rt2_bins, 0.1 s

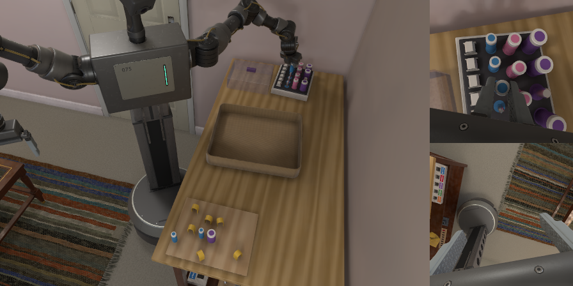R 431 -425 472, 0 0 -100, 0 -100 0, 110. L -178 850 140, -27 42 -87, 84 54 0, 20. Base. Camera 1153 -27 1194, -63 19 -75, 29 96 1

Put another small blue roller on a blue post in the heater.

0 128 128 128 128 128 128 0 128 128 119 128 128 128 223 128 128 128
